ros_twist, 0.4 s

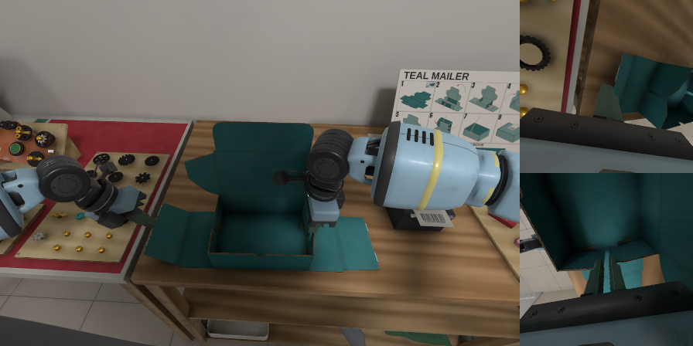R 485 -60 877, -2 -1 -100, 99 15 -2, 11. L 443 326 854, 19 -38 -91, 12 -91 40, 0. Base. Head 9 46. Camera 170 13 1357, 69 11 -72, 16 -99 0

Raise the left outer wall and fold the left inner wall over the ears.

right_twist: {linear: {x: 0.000, y: 0.000, z: 0.000}, angular: {x: 0.00, y: 0.00, z: 0.00}}
right_gripper: {position: 0.013}
left_twist: {linear: {x: 0.009, y: -0.075, z: 0.012}, angular: {x: -0.48, y: -0.14, z: 0.02}}
left_gripper: {position: 0.015}
cmd_vel: {linear: {x: 0.000, y: 0.000}, angular: {z: 0.000}}
head: {pan: 0.00, tilt: 0.00}
